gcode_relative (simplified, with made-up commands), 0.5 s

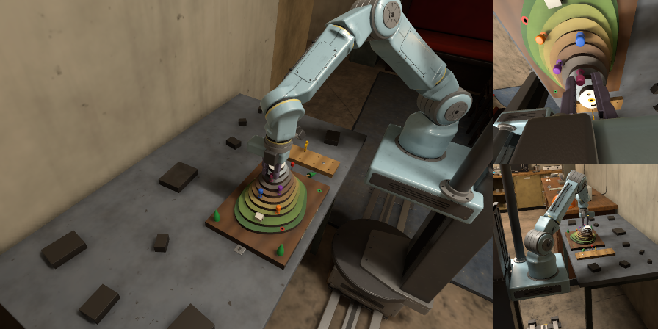R 389 495 928, -2 0 -100, 100 0 -2, 22. Base. Camera 168 1048 1445, 37 -67 -64, -85 -52 5

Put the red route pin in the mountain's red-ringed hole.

G91 G1 X-1.1 Y-12.7 Z36.3
